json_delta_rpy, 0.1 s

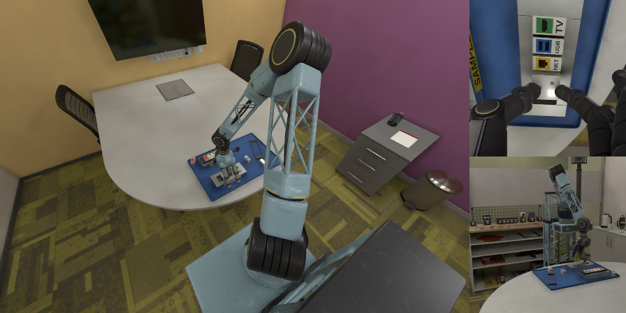R 554 -123 834, 0 0 -100, -100 0 0, 20, tips 0 -23 176, 30 100 175, 0 21 179, -30 98 176. Camera 5 161 1656, 56 -36 -75, -54 -84 0

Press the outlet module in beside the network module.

{"arm": {"position": {"x": -0.2, "y": -0.2, "z": -3.7}, "grip": 0.04}}
